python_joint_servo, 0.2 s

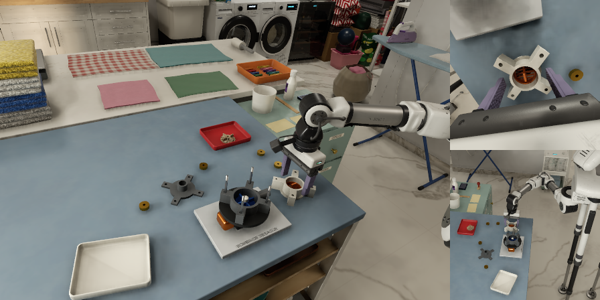R joints 64 88 -92 127 -92 90 -30, 621 -5 41, -1 0 -100, 100 5 -1, 78. Torso joints 680. Base. Camera 189 476 582, 70 -40 -60, -45 -89 7
arm.servo_j([1.125, 1.537, -1.600, 2.221, -1.608, 1.570, -0.527])
arm.gripper.move(0.078)
torso.move(0.680)
base.move(0.000, 0.000, 0.000)

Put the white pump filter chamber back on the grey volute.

arm.servo_j([1.126, 1.518, -1.640, 2.219, -1.649, 1.548, -0.520])
